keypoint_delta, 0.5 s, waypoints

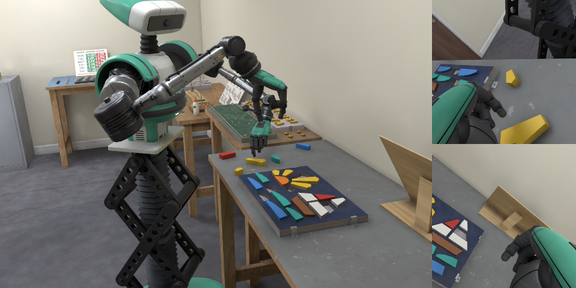R 134 302 1118, 1 100 0, 97 -1 23, 27, tips 15 18 125, 15 76 126, 7 44 74, -10 40 66, -21 39 60. L 145 623 1718, -2 100 -3, 45 3 89, 26, tips 15 -19 124, 15 -75 125, 6 -44 75, -10 -40 66, -21 -39 60. Base. Camera 1522, -2 32 95, 100 5 0

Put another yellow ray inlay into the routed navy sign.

R501500499495501499504501501t500500500m500500500r500500500l500500500 L501518501497499496502499504t500499500i500501500m499500500r500500500l500500500 B500500500
